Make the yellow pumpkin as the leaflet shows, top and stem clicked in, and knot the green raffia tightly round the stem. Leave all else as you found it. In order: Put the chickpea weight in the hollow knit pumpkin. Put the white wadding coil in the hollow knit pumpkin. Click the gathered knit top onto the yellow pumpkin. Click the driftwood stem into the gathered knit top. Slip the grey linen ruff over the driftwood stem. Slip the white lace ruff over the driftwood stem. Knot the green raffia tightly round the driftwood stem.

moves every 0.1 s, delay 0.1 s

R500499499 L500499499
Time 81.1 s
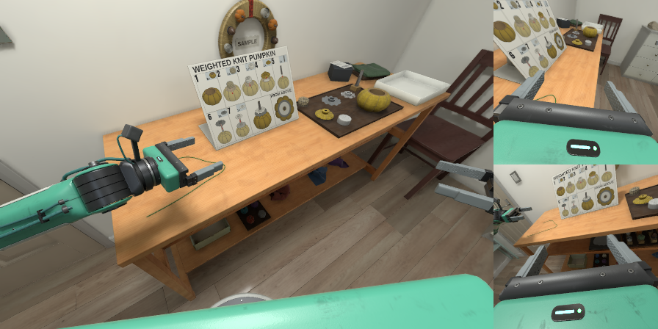C547 R605581317426521564568519571110e620636220 L473582338571522567568502427110e349591270

R500498499 L500498499
R499495499e500495500 L499495499e500495500
R499490499e500490500 L499490499e500490499
R499485499e499486500 L499485499e500486500
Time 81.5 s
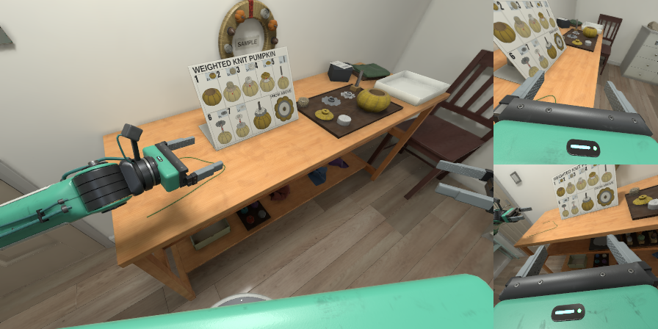C547 R605581317426521564568519571110e620636220 L473582338571522567568502427110e349591270

R500481499e500482500 L500482499e500483500
R500477499e501479501 L500478499e500479501
R500474499e503477502 L500474499e500476502
R499473499e503477502 L500473499e500476502
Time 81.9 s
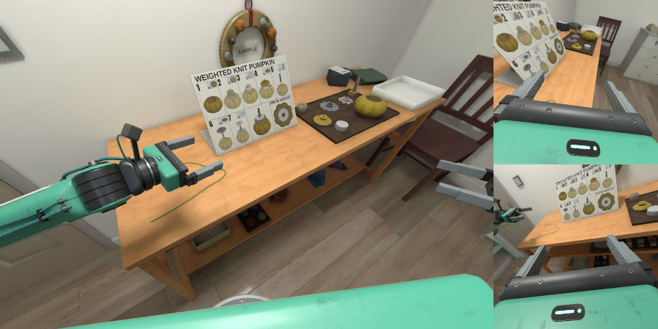C547 R605580317426521564568519571110e621635221 L473581338571522567568502427110e349590270

R499476499e501478501 L500476499e500478501
R500477498e500478500 L499477499e500478500
R500478498e500479500 L499478499e500478500
R500479499e500479500 L500479499e500479500
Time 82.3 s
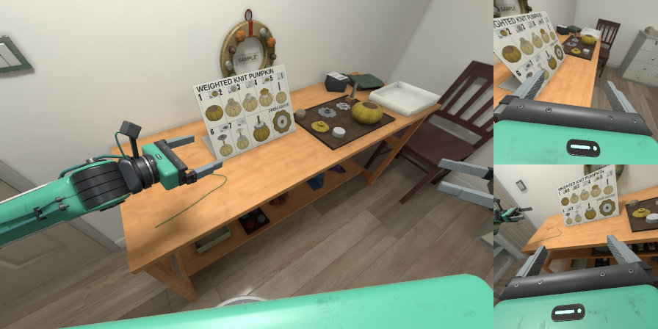C547 R605579317426521564568519571110e621635221 L473580338571522567568502427110e349590271

R500479499e500479500 L500479499e500480500
R500478499e500479501 L500478499e500479500
R499478499e500479500 L499478498e500479500
R499479499e500480500 L499479498e500480499
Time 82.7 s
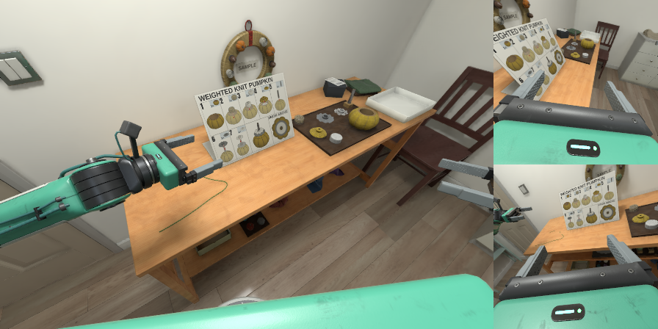C547 R605579317426521564568519571110e621636221 L473580338571522567568502427110e349591271

R500479499e500480500 L499479499e500480500
R500479499e500479500 L500479499e500479500
R500478499e500479500 L500478499e500479501
R499479498e500480500 L500479499e500480500
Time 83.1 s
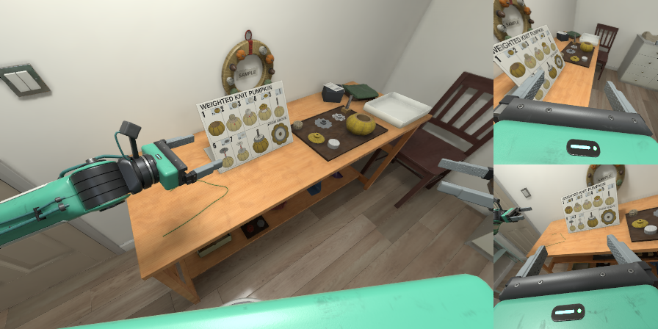C547 R605579317426521564568519571110e621635221 L473580338571522567568502427110e349590271

R499478498e500480501 L500479499e500480500
R500478499e500479501 L499478499e500479500
R500478499e500478500 L499478499e500479500
R499478499e500478500 L500478498e500478500
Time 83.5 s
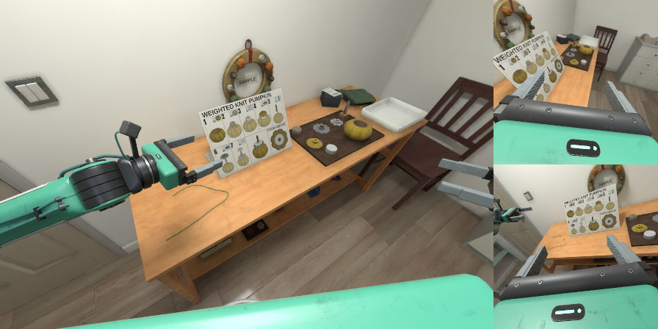C547 R605579317426521564568519571110e621635221 L473580338571522567568502427110e349590270

R499477499e500478500 L500477498e500478500
R500478499e500479500 L499478499e500479500
R500479499e500479500 L499479499e500479500
R500479499e500479500 L500479499e500479500
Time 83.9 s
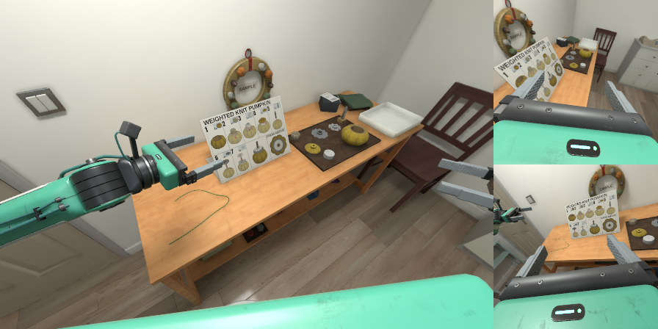C547 R605579317426521564568519571110e621635221 L473580338571522567568502427110e349590270

R499479498e499479500 L500479499e500479500
R499482498e497481499 L500482499e500481499
R499486499e497484498 L499487498e500485498
R500491499e499489499 L499491498e500491498
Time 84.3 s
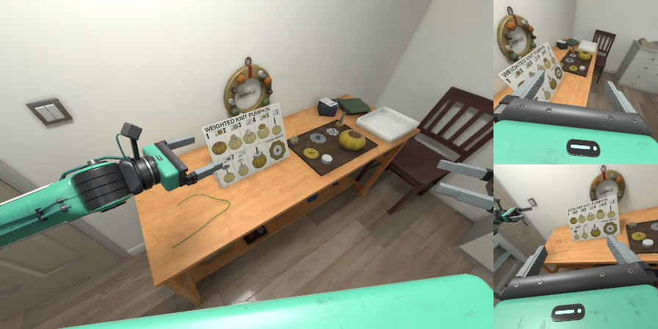C547 R605581317426521564568519571110e620636220 L473582338571522567568502427110e349591270

R500495499 Le500496500
hold
hold
L500498499
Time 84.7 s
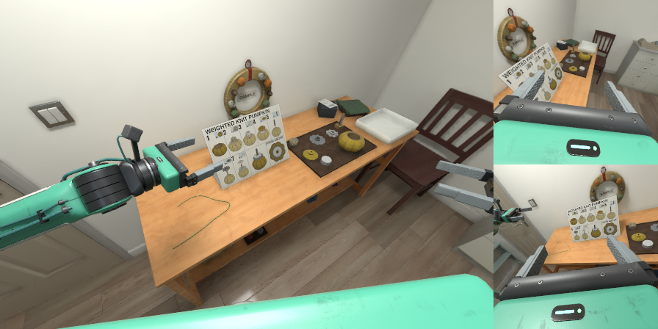C547 R605581317426521564568519571110e620636220 L473582338571522567568502427110e349591270

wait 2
L499498499
L500497500501500499500
L500495502502499497500
L500493503503499495500e502506499
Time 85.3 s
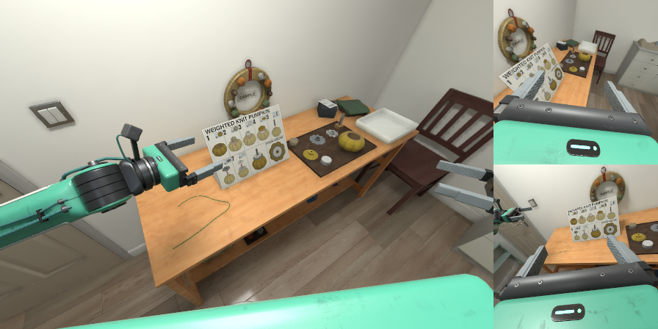C547 R605581317426521564568519571110e620636220 L473581338571521567568502427110e349592270

L501491503504499494500e502505499
L501489503505499493500e503507499
L501488504506500491500e504509498
L502487503506500490500e504512498
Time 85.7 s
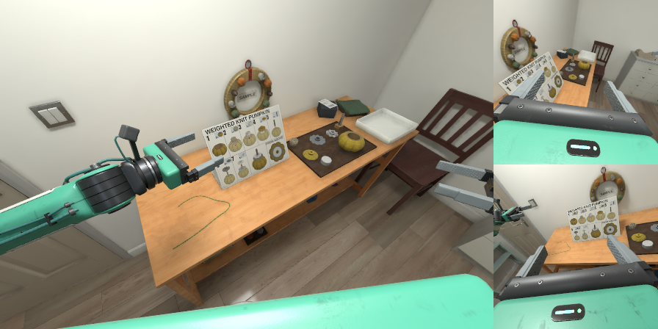C547 R605581317426521564568519571110e620636220 L474578340572510569569500428110e350595269

L502486502507501490500e505514497
L502486500508502489500e506516496
L502488498508503489500e506516495
L503489496508504490500e506517495
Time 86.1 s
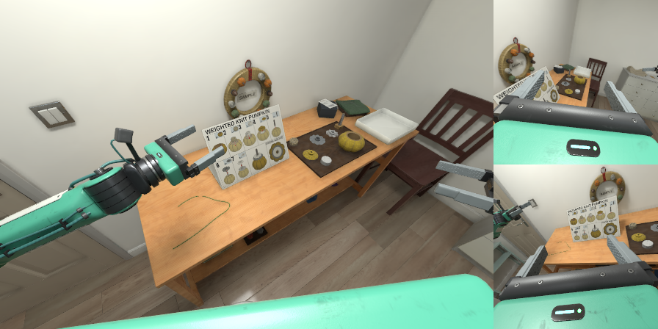C547 R605581317426521564568519571110e620636220 L475572341573491567567497426110e352601267

L504491494508505491500e507519494
L504496491508506493500e508520492
L505500489508507494500e508520490
L507505487507508496500e509520490
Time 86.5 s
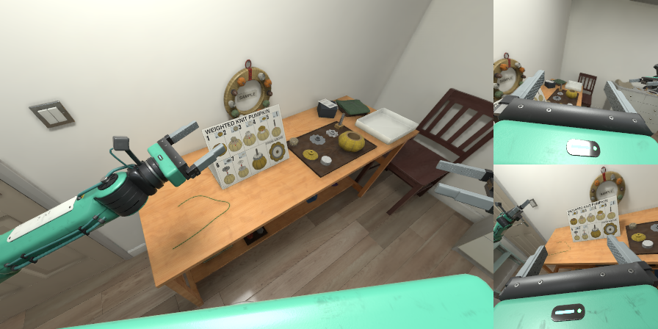C547 R605581317426521564568519571110e620636220 L477570339576475559561498421110e355609264

L508511487505508499500e509521489
L508518487504508501500e509521488
L508524487503508504500e509520486
L509531488501508507500e510520485
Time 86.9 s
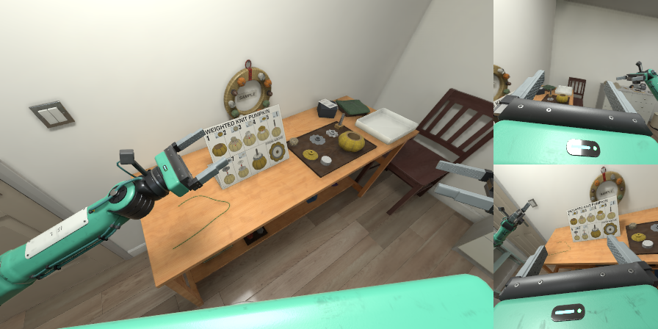C547 R605581317426521564568519571110e620636220 L480576334582470548551503414110e359617259

R499499498 L508535489499507508500e510519484
L506540492497505510500e509518484
L504544494495503512500e509516484
L502548496494501513500e508515484
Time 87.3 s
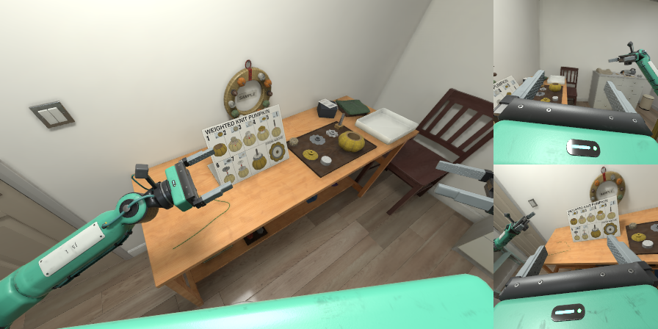C547 R605581317426521564568519571110e620636220 L483592331590483541543507410110e363625252

L499549498493500513500e508513484
L497550499492498514500e508512484
L493549501491496514500e508511484
L490548502490495513500e508511484
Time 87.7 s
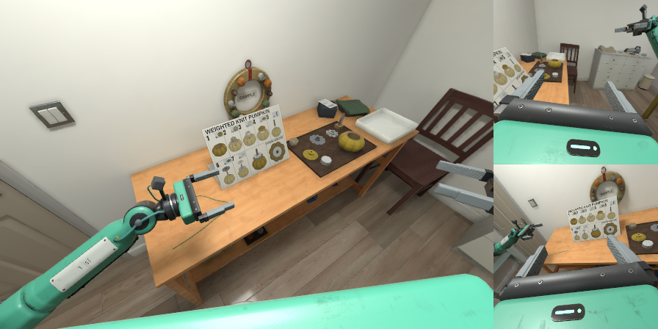C547 R605581317426521564568519571110e620636220 L483614330590506543543505410110e366631244

L488545502491494513500e508510485
L487541502492493512500e507508486
L486537502492493511500e507507487
L486533502492493509500e506507489
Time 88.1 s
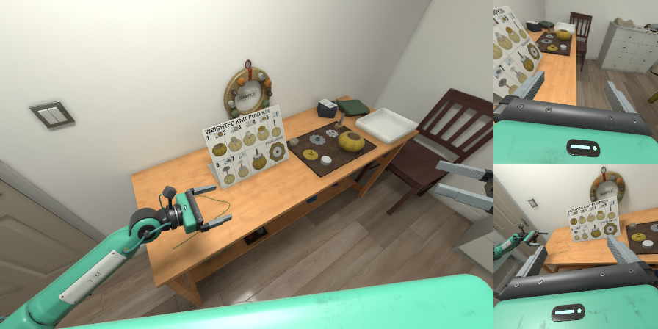C547 R605581317426521564568519571110e620636220 L478633332583527549550502414110e369634238

L487528501494494508500
L488523500495494507500
L490517500496495505500
L493512500497497504500
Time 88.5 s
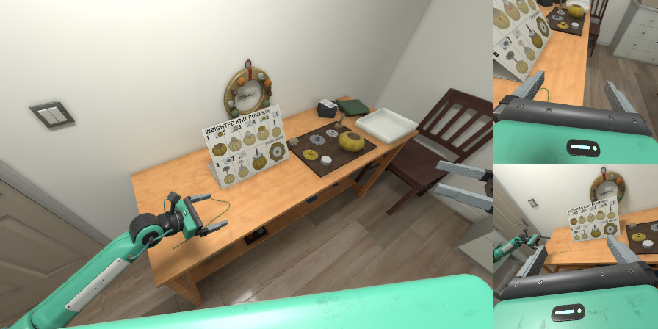C547 R605581317426521564568519571110e620636220 L473644333575541553558500418110e371637234

L495507499
L498502499499499501500
hold
hold
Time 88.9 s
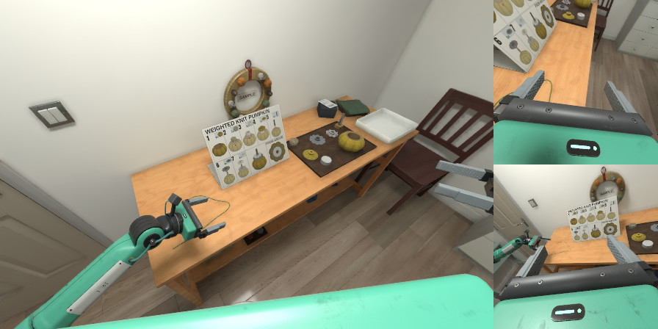C547 R605581317426521564568519571110e620636220 L471647333572544553560500420110e372637233

hold
hold
L499499499
L499498498
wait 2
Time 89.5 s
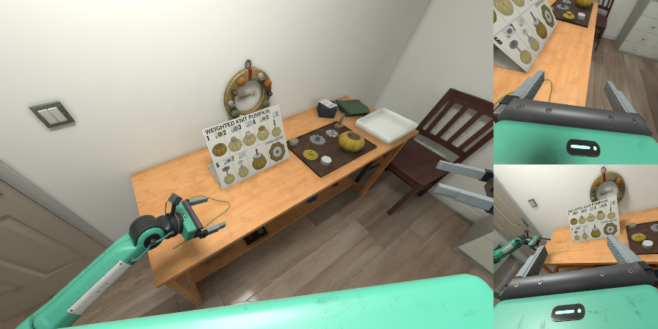C547 R605581317426521564568519571110e620636220 L471647333572544553560500420110e371637233

hold
B500499500
B501496501
B503490503
B504484504
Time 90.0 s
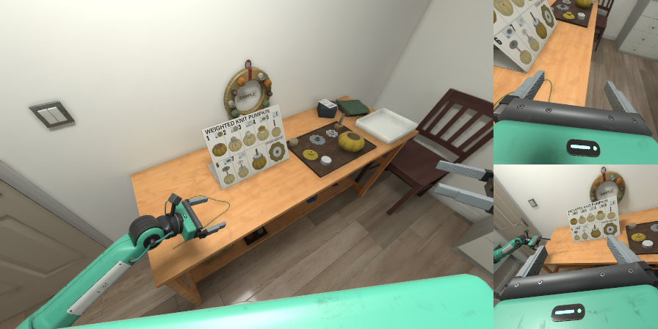C547 R605581317426521564568518571110e621636221 L471647333572544553560500420110e373637234

B505479505
B507474506
B509468508
B510463509
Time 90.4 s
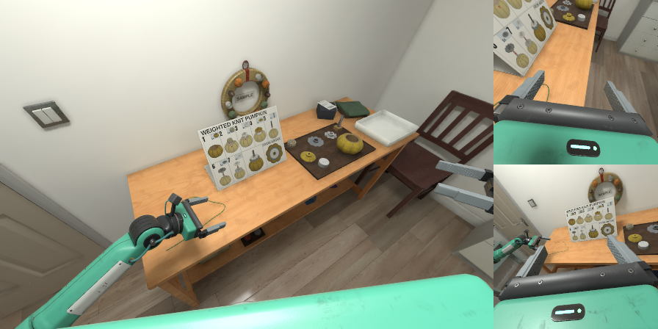C547 R605581317426521564568519571110e622636222 L471647333572544553560500420110e374637234

B510459510
B512454511
B513449513
B514446513
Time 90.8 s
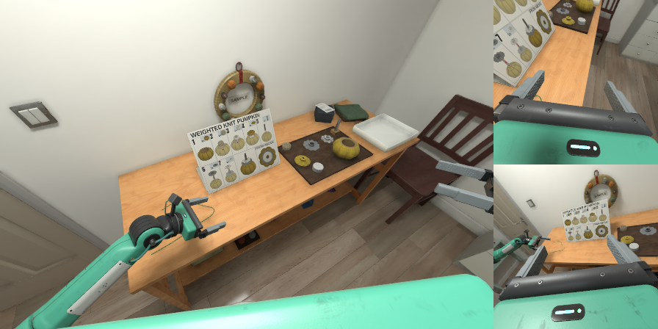C547 R605581317426521564568518571110e623636222 L471647333572544553560500420110e375637234

B515443514
B517439515
B517436516
B517434516
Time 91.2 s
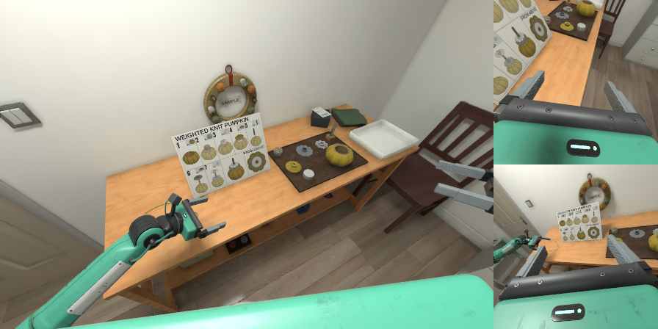C547 R605581317426521564568519571110e624636223 L471647333572544553560500420110e375637234

B518432517
B519430517
B519428518
B519428518
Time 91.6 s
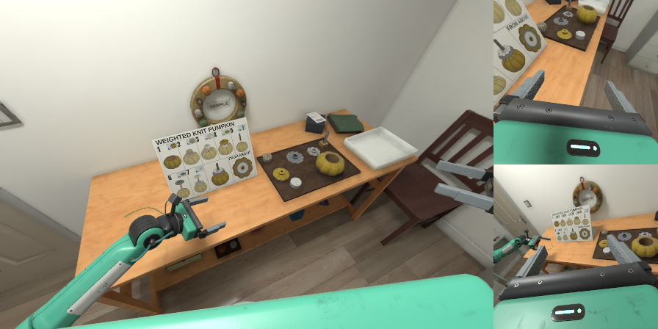C547 R605581317426521564568519571110e624636223 L471647333572544553560500420110e375637234

B520427518
B520428517
B519428518
B519429518
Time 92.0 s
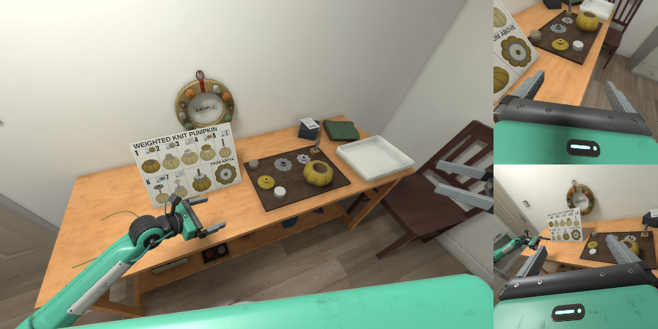C547 R605581317426521564568519571110e624636223 L471647333572544553560500420110e375637234

B519430517
B518432516
B517434516
B517438516
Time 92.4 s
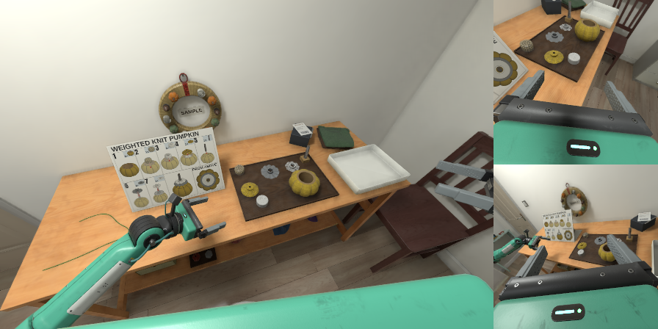C547 R605581317426521564568519571110e623636222 L471647333572544553560500420110e375637234

B516441515
B515443514
B514446513
B513451512
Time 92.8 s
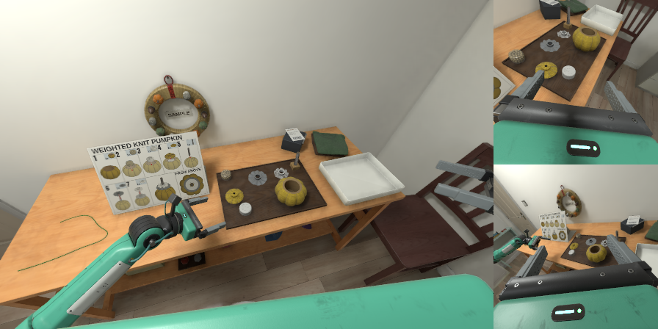C547 R605581317426521564568519571110e622636222 L471647333572544553560500420110e374637234

B512455511
B510460510
B509465509
B508470507
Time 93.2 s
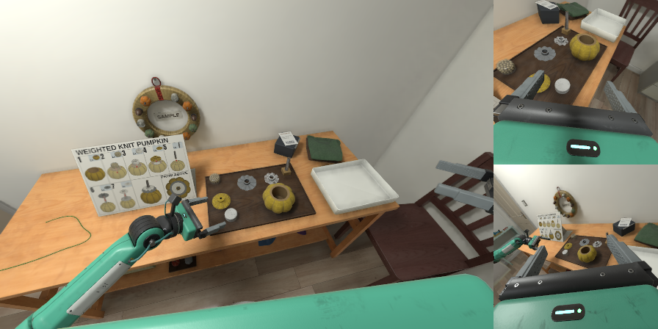C547 R604581317426521564567519571110e621636221 L471647333572544553560500420110e372637233

B507475506
B505480505
B503486504
B502492502
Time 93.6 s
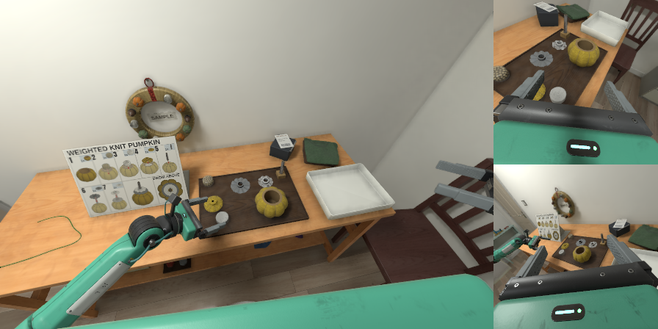C547 R604581317426521564568519571110e620636220 L471647333572544553560500420110e371637233

hold
hold
hold
hold
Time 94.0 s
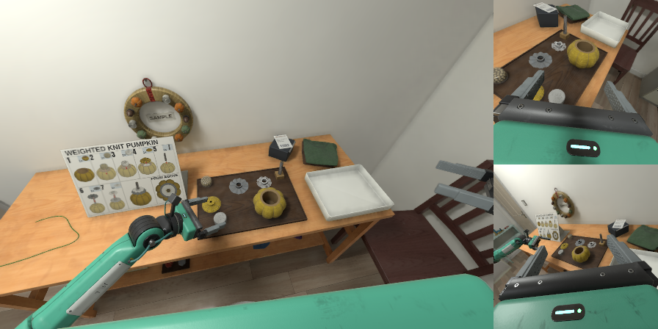C547 R605581317426521564568519571110e620636220 L471647333572544553560500420110e372637233

hold
hold
hold
hold
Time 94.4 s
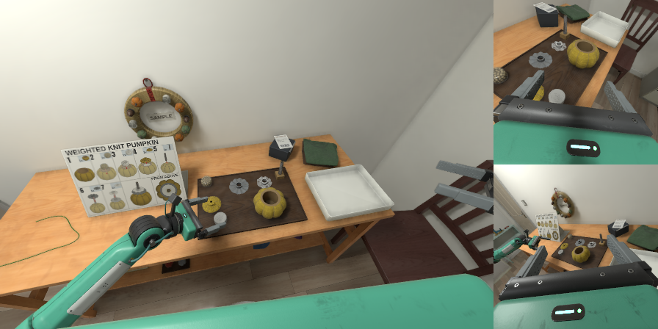C547 R605581317426521564568519571110e620636220 L471647333572544553560500420110e371637233

R493502502500499499461
R485507505
R473514511500498498500
R463519516500497497500
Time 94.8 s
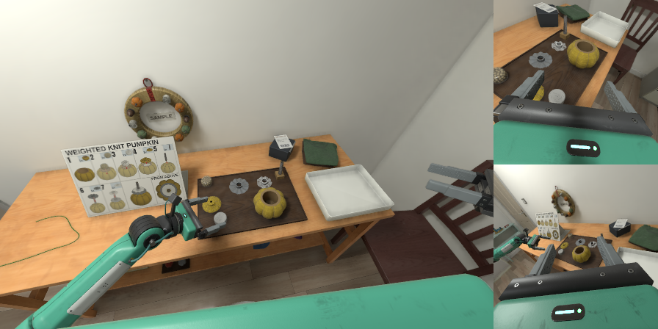C547 R599584320425522563567518573071e618637221 L471647333572544553560500420110e371637233

R457522519500497496500
R455523519499497496500
R455523519499496496500
R455523519500496496500
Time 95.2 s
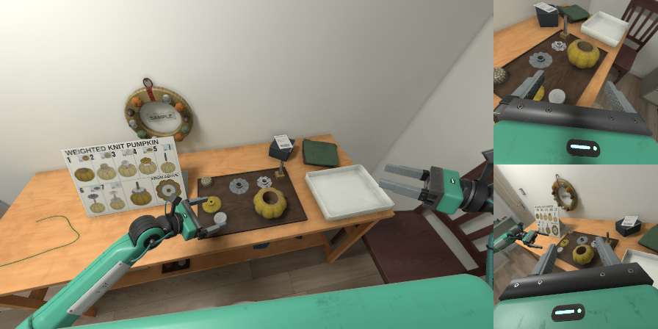C547 R580594329424527559563515576071e617639225 L471647333572544553560500420110e372637233

R455524520500496496500
R455524520500497496500
R455524520499497496500
R455524520499496497500
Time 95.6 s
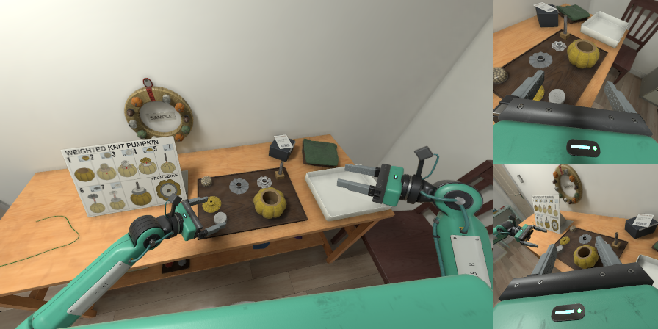C547 R564604337422531555561512579071e616641230 L471647333572544553560500420110e372637233

R455524520500496497500
R455524520500497496500e485510529
R455524520499497496500e482511531
R455523520499496496500e480510532
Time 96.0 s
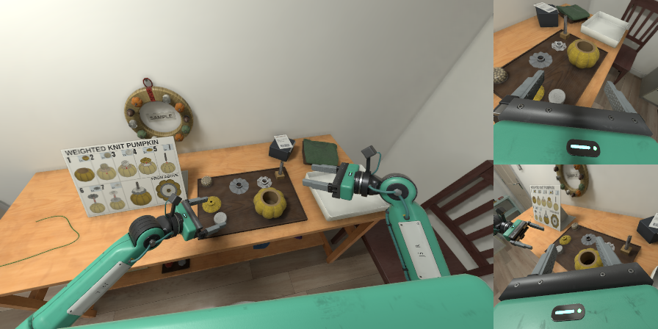C547 R542616347421536550556509582071e610645245 L471647333572544553560500420110e372637233

R455524520500496496500e477510531
R455524520500496496500e475509530
R455524520499497496500e473508529
R455524520499497496500e471507529
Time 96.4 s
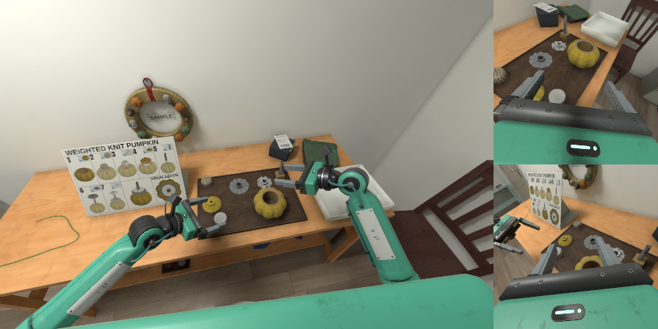C547 R523626357421541545552507585071e600649257 L471647333572544553560500420110e372637233

R456524520500496496500e470506528
R456524520500496496500e469505528
R456524520500496496500e468503527
R456524520499497496500
